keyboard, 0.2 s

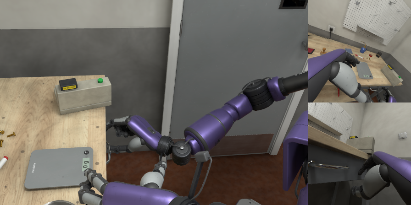R -153 1063 1038, -85 51 12, -37 -74 56, 36, tips 26 38 218, 27 124 219, 10 76 130, -17 70 115, -37 69 105. L -43 713 570, -12 49 86, 98 -7 17, 168, tips 26 19 216, 37 -182 218, 7 -183 219, -22 -184 213, -49 -181 180. Camera 1817, 3 63 78, 100 -5 0

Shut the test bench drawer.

R> a16 f1 s2 z7 index -1 1 0
